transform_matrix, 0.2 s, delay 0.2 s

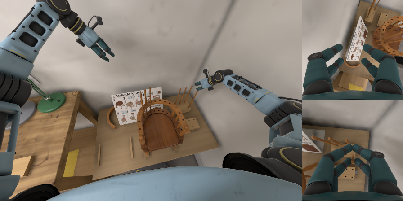R 598 -438 336, 47 8 -88, 18 -98 0, 0, tips 19 -7 131, 19 6 131, -19 12 132, -19 -10 132. L 646 140 616, 17 -45 -88, -93 -37 0, 42, tips 18 29 131, 19 -29 131, -19 -29 131, -19 29 131. Base. Head -8 54. Camera 127 -11 896, 57 -8 -81, -14 -99 0
right matrix: 0.863 0.177 0.473 0.598 0.156 -0.984 0.084 -0.438 0.480 0.001 -0.877 0.336; gripper: 0.000; thumb: 0.019 -0.007 0.131; index: 0.019 0.006 0.131; middle: -0.019 0.012 0.132; ring: -0.019 -0.010 0.132
left matrix: 0.323 -0.931 0.173 0.646 -0.817 -0.366 -0.446 0.140 0.478 0.002 -0.878 0.616; gripper: 0.042; thumb: 0.018 0.029 0.131; index: 0.019 -0.029 0.131; middle: -0.019 -0.029 0.131; ring: -0.019 0.029 0.131
base: 0.000 0.000 0.000
head: -0.139 0.948

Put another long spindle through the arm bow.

right matrix: 0.864 0.178 0.471 0.598 0.155 -0.984 0.086 -0.439 0.479 -0.001 -0.878 0.374; thumb: 0.019 -0.005 0.130; index: 0.019 0.002 0.129; middle: -0.019 0.006 0.130; ring: -0.019 -0.002 0.130
left matrix: 0.322 -0.930 0.175 0.646 -0.816 -0.366 -0.447 0.140 0.480 0.001 -0.877 0.616; thumb: 0.018 0.030 0.131; index: 0.019 -0.030 0.131; middle: -0.019 -0.030 0.131
